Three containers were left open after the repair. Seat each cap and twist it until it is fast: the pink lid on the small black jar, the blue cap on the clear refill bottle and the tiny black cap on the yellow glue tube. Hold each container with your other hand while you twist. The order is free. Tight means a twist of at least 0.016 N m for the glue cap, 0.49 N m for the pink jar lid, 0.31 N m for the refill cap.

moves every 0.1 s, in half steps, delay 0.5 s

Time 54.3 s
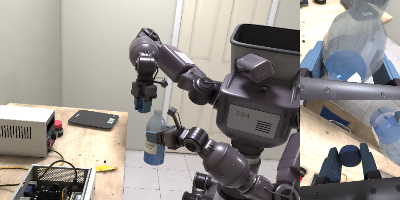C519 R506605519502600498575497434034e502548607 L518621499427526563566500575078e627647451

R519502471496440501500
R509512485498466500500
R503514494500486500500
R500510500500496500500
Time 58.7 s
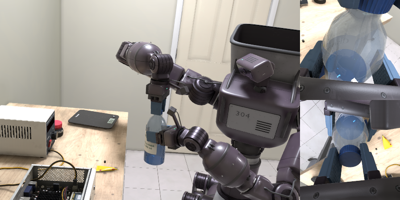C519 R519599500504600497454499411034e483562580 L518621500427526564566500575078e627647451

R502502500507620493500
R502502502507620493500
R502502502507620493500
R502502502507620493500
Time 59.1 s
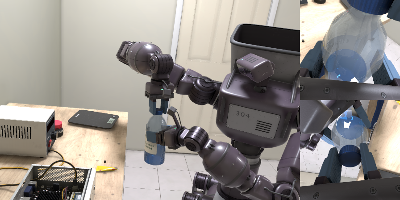C519 R518599500504600496404503473034e483562581 L518621500427526564566500575078e627647451

R502504500507620495500
R504502503507620495500
R504502501507620493500
R502502500507620493500
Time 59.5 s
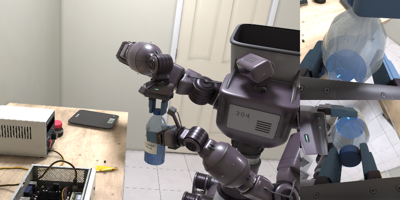C519 R518599500504600496415505552034e483562580 L518621500428526564566500575078e627647451

R502502500507620493500
R502502500507618493500
R504502503505602495500
R504502503505580495500
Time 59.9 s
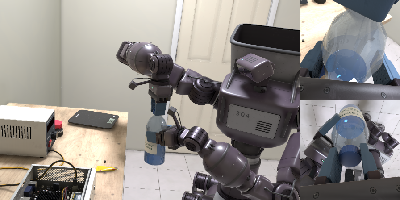C519 R518599500504600496480504598034e483562580 L519621500427526564566500575078e627647451

R504502503503546496500
R502502500
hold
hold
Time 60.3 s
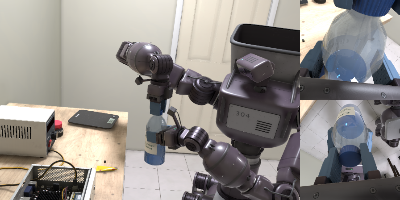C519 R518599500504600496557501582034e483562580 L518621499427526564566500575078e627647451

R502502500503500496513
hold
hold
R504502503500498498500
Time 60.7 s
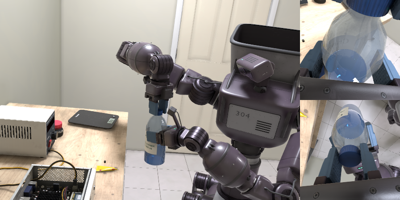C519 R518599500503600496578500563034e483562581 L519621499427526564566500575078e627647451

hold
hold
hold
hold
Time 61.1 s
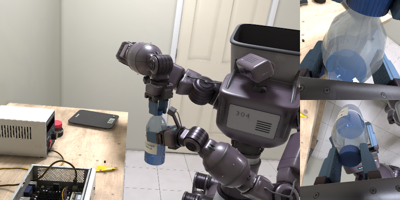C519 R518599500504600497578499563037e483562580 L518621499427526564566499575078e627647451

R500500500500474500500
R500498500498446502500
R500500500495416503500
R500500500493400503500
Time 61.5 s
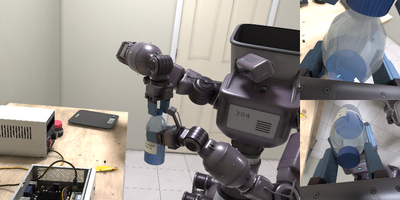C519 R519600500504600497577499563047e483562581 L518621499427526564566500575078e627647451

R500500500493390503500
R500498500495388503500
R500498500495386505500
R502500500493386505500
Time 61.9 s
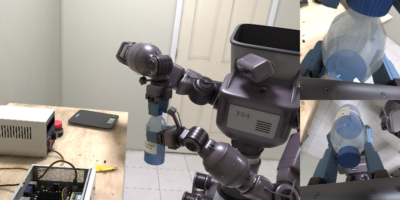C519 R519600500505600497560499580047e483562580 L518621499427526564566500575078e627647451

R500500500493388503500
R500500500495388503500
R500500500495388503500
R500500500493390503500
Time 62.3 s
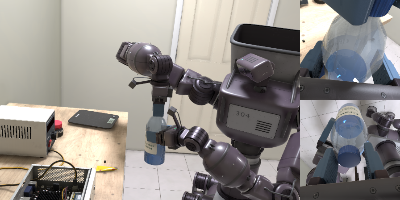C519 R519600500505600498490503599047e483563580 L518621499427526564566500575078e627647451

R500500502495404503500
R502498500495424503500
R502500500498456502500
hold
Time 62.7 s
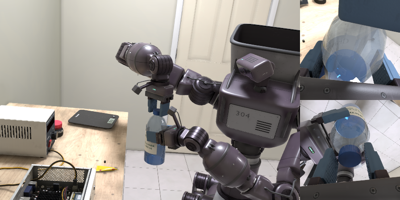C519 R519600500504600498423505563047e483563580 L518621499427526564566500575078e627647451

hold
hold
hold
R500500500500500500479
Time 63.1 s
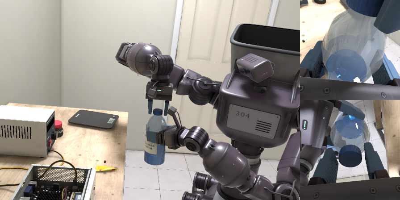C519 R519600500504600497400504507047e483564580 L518621499427526564566500575078e627647451

hold
hold
hold
hold
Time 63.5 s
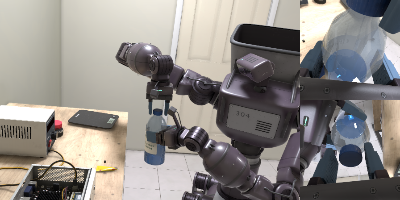C519 R519600500504600497400504504047e483563580 L518621499427526564566500575078e627647451

hold
hold
hold
R500500500502526498500
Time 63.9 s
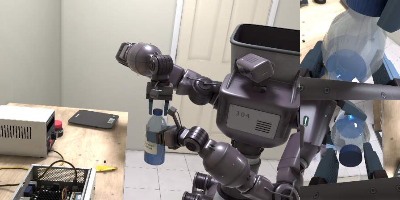C519 R519600500504600497400504504038e483563580 L518621499427526564566500575078e627647451

R500500500502554498500
R500500500505582497500
R502500502505596497500
R502500500505606497500
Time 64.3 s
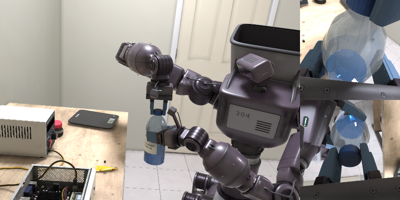C519 R519600500504600497400504504034e483563580 L518621499427526564566500575078e627647451

R500500500507608497500
R500500500507610495500
R500500502507610495500
R500500502507610495500
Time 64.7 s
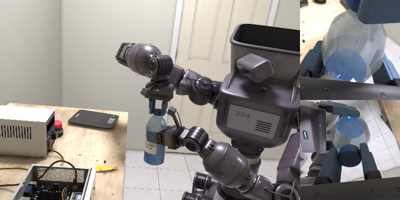C519 R519600500505600497410505543034e483563580 L518621499427526564566500575078e627647451

R502500502507606495500
R500500500505592495500
R502500502505572497500
R502500502504542499500
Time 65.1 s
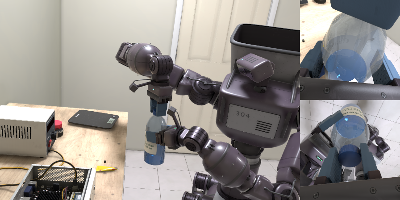C519 R519600499504600497464505593034e483563580 L518621499427526564566499575078e627647451

R502500502504518499500
hold
R500500502502500498500
hold
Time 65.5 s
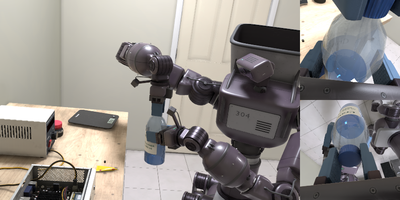C519 R519600499504600496530503595034e483563580 L518621500428526564566499575078e627647451

hold
R502500502502516498500
R502500502504530499500
R502500502504526499500
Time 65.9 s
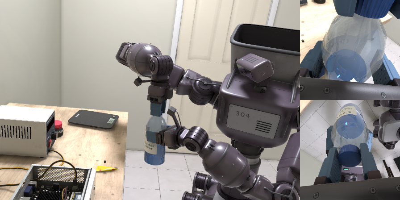C519 R519600499504600496543502590034e483563580 L518621500428526564566499575078e627647451

R502500502502512498500
R502500500
hold
hold
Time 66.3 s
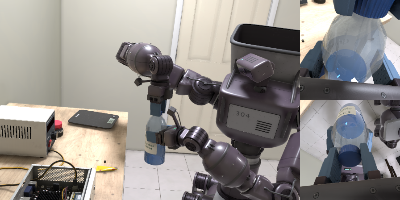C519 R519600500504600496549502587034e483563580 L518621500428526564566499575078e627647451

L498498498500498502497
hold
hold
hold
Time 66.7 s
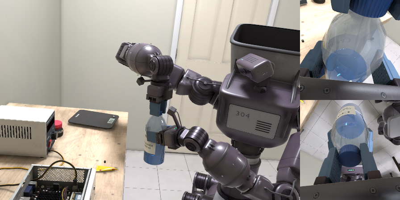C519 R519600500503600497555501583034e483563580 L519621500428526564566500575078e627647451

hold
hold
hold
hold
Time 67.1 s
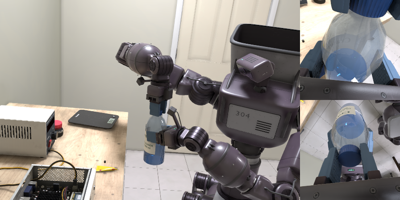C519 R518600500503600496555501583034e483563580 L519621499428526564566500575078e627647451

R502500502501506496500
R502500502503512496500
hold
hold
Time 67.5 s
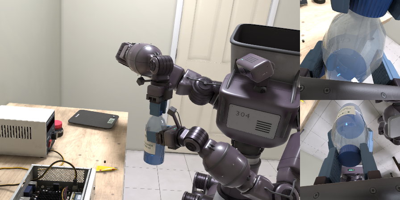C519 R518600500503600496555501583034e483563580 L519621499428526564566500575077e627647451

hold
hold
R504498501501508496500
R504500501501514496500
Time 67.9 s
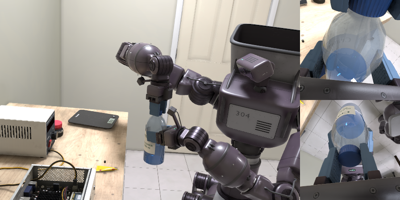C519 R518600500503600497559501581034e483563580 L519621499428526564567500574077e627647451

hold
hold
R502498500
hold
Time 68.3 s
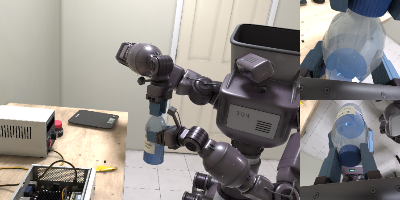C519 R518600500503600497559501581034e483563580 L519621499428527564567500574077e627647451

hold
L498498500502494502517
hold
hold
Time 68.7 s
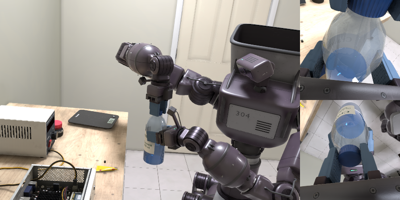C519 R519600500503600497562501578034e483563580 L519621499429527565568500574077e627646451

hold
hold
hold
hold
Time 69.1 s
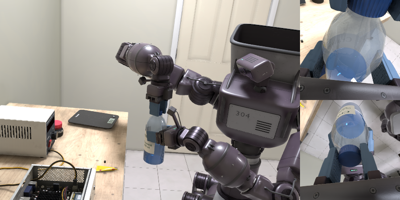C519 R519600500503600497562501578034e483563580 L519621500429526565568499574077e627646451

hold
hold
hold
L500502500
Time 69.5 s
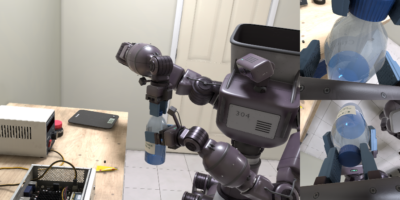C519 R519600500505600497564499577034e483563580 L518620499428526564566500575094e627647451

hold
hold
L500500500
hold
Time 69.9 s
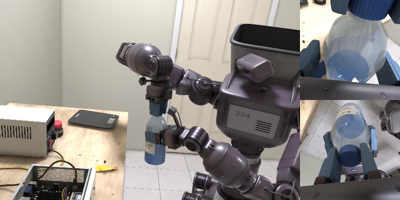C519 R519600500504600497564500577034e483563580 L518620499427525564566500575094e627647451

hold
L505498497
L510496492
R493498503500498500500 L519492483
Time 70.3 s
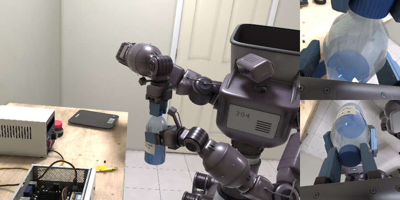C519 R519600500504600497564500577034e483563580 L518621499427525564566500575094e627647451

R484496509500496500500 L527490476
R461496526500490500500 L531488471
R436494540500482502500 L533488471
R413492556500476502500 L533488471498502502500
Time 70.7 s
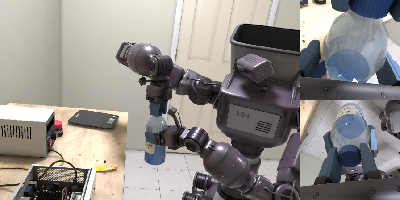C519 R519600500504600497564500577034e483563580 L519621499427526564566500575094e628647451

R402490562499472504500e567438579 L534488469493504505500
R395490565499472504500e561456568 L531494465483508513500
R395490565499472504500e550472553 L527498464475512524500
R393490565500474502500 L521508459466516535500
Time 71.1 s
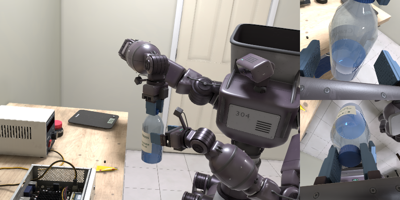C519 R514600503505600497560499580034e485560585 L524619494427526564566500575094e631647448

R395486565502474502500 L518514454458520543500
R395486565502474502500 L511524447453520547500
R395488565502474502500e511502516 L506528442453520547500
R394490563500474502500e504508513 L501528437453520547500
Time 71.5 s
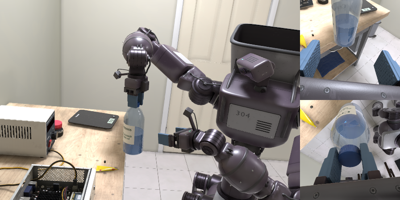C519 R494599515504600497544501590034e498547601 L530617488428526564568510573094e637647443

R396490563500474502500e497510506 L499528437455520549500
R395488565500474502500e492510501 L497526437455520549500
R396488563502474502500e485514493 L497526437455520549500
R394490563502472502500e480516486 L495522434455520549500
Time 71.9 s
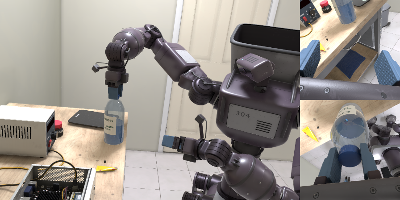C519 R473597528503600498528501596034e505543607 L534620478429524567568548555094e643648441

R394494561502472502500e473520481 L497522438457518547500
R394492561500470502500 L497516449464514540500
R394492561500470502500 L500510464472510530500
R394494563502468502500 L501506482483506517500
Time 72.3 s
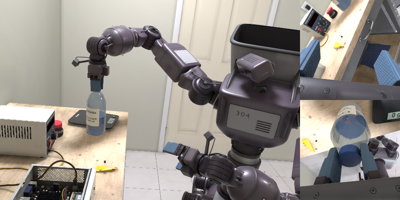C519 R452595541503600498510502599034e505545609 L533626465431522569552581526094e645649441

R393498556502466502500 L500502490
R399502553502464502500
R406504551502462502500 L500498500500500500500
R417512544502458502500
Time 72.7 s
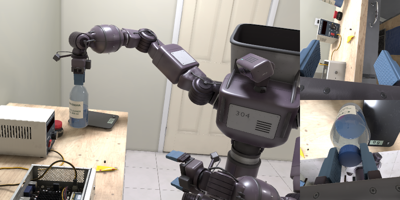C519 R431594554502600498491502600034e501549606 L533630454433521571526596497094e643649442

R429520534502456502500
R447528525502458502500
R469530515502470500500
R487526506502482500500
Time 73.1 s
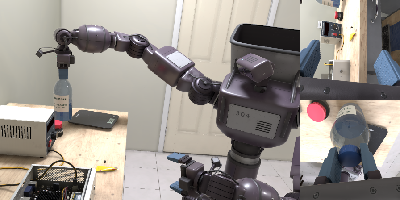C519 R411594566502600499468501595034e492555597 L533630452433521572521597491094e642648442

R496518499
R500508498
hold
R502498498
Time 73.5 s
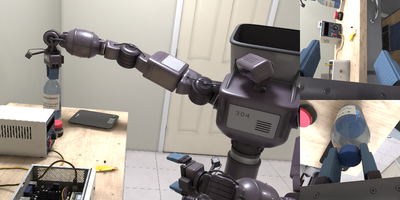C519 R397598574500600500442500582034e483565583 L533630452433521572521597491094e642648442

hold
hold
hold
hold
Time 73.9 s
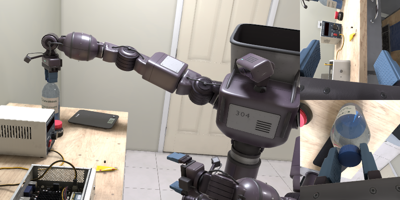C519 R396601574500600501438500579034e482568581 L533630452433521572521597491094e642648442

hold
R500498500
hold
hold
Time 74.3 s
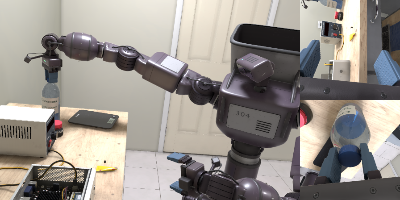C519 R396601574500600501439500579034e482568581 L533630452433521572521597491094e642648442

hold
R500500500
hold
hold
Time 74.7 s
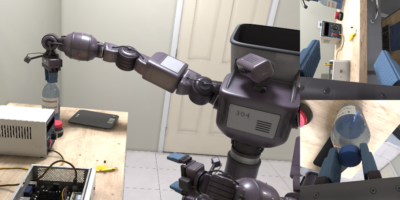C519 R396602574500600501439500579034e482568581 L533630452433521572521597491094e642648442

hold
R500498500
L500500500
hold
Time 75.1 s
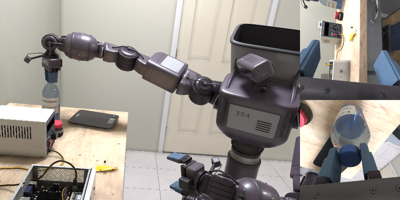C519 R396602574500600500439500579034e482568581 L533630452433521572521597491094e642648442

hold
R500496500
hold
hold
